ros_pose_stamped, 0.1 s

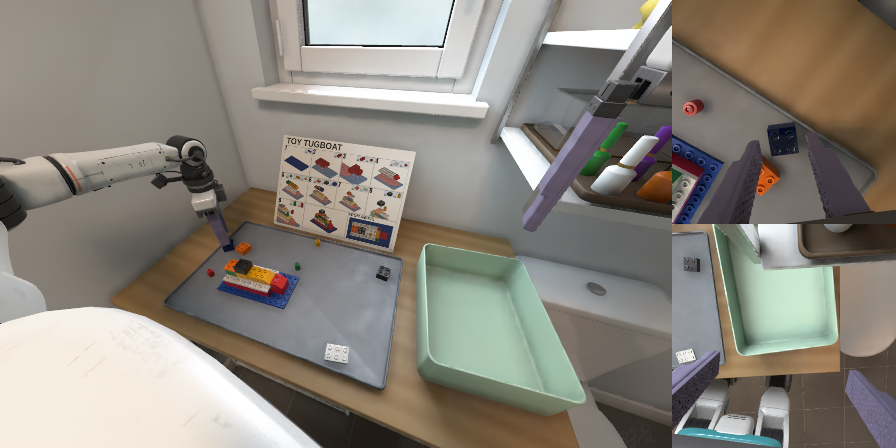R 426 -112 359, 0 0 -100, 0 -100 0, 128. L 387 587 57, 0 0 -100, 58 81 0, 45. Base. Head 31 40. Camera 142 44 515, 65 40 -64, 52 -85 0
right_pose: {position: {x: 0.4262, y: -0.1118, z: 0.3587}, orientation: {x: -1.000, y: 0.000, z: 0.000, w: 0.000}}
right_gripper: {position: 0.1280}
left_pose: {position: {x: 0.3868, y: 0.5869, z: 0.0570}, orientation: {x: 0.306, y: 0.952, z: -0.002, w: 0.001}}
left_gripper: {position: 0.0455}
base: {forward: 0.0000, left: 0.0000, turn_left: 0.000}
head: {pan: 0.549, tilt: 0.699}

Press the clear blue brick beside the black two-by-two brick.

right_pose: {position: {x: 0.4262, y: -0.1117, z: 0.3586}, orientation: {x: -1.000, y: 0.000, z: 0.000, w: 0.000}}
left_pose: {position: {x: 0.3870, y: 0.5847, z: 0.0450}, orientation: {x: 0.307, y: 0.952, z: -0.002, w: 0.001}}
